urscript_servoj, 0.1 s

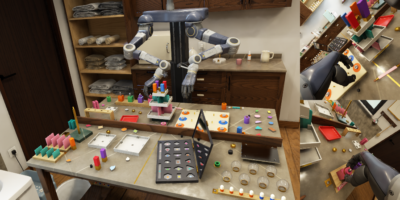R joints -8 68 -104 74 44 -101 135, 452 16 87, 3 -5 -100, 70 -72 6, 25, tips 14 27 124, 25 66 125, 6 67 126, -9 42 57, -22 41 52. L joints 82 68 -109 109 36 -50 45, 463 300 132, 3 0 -100, -100 0 -3, 26, tips 15 -26 124, 23 -67 126, 6 -68 126, -10 -40 66, -21 -39 59. Torso joints 715. Base. Camera 1787 873 752, -77 -50 -40, -51 86 -9
servoj([-0.1362, 1.1900, -1.8143, 1.2918, 0.7639, -1.7604, 2.3576]) # right
rq_move(190) # right
set_thumb([0.014, 0.027, 0.124]) # right
set_index([0.025, 0.066, 0.125]) # right
set_middle([0.006, 0.067, 0.126]) # right
set_ring([-0.009, 0.042, 0.057]) # right
set_little([-0.022, 0.041, 0.052]) # right
servoj([1.4226, 1.1932, -1.9096, 1.8987, 0.6232, -0.8646, 0.7911]) # left
rq_move(185) # left
set_thumb([0.015, -0.026, 0.124]) # left
set_index([0.023, -0.067, 0.126]) # left
set_middle([0.006, -0.068, 0.126]) # left
set_ring([-0.010, -0.040, 0.066]) # left
set_little([-0.021, -0.039, 0.059]) # left
set_torso([0.715])
set_base([0.000, 0.000, 0.0000])

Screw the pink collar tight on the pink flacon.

servoj([0.0088, 1.2658, -1.9892, 1.5290, 0.6286, -1.5200, 2.1351]) # right
rq_move(170) # right
set_thumb([0.014, 0.023, 0.124]) # right
set_index([0.023, 0.070, 0.125]) # right
set_middle([0.006, 0.070, 0.126]) # right
set_ring([-0.010, 0.041, 0.061]) # right
set_little([-0.021, 0.039, 0.055]) # right
servoj([1.4220, 1.1920, -1.9101, 1.8987, 0.6212, -0.8654, 0.7920]) # left
set_thumb([0.015, -0.026, 0.125]) # left
set_index([0.023, -0.068, 0.126]) # left
set_little([-0.020, -0.039, 0.059]) # left
set_base([0.000, 0.000, 0.0001])
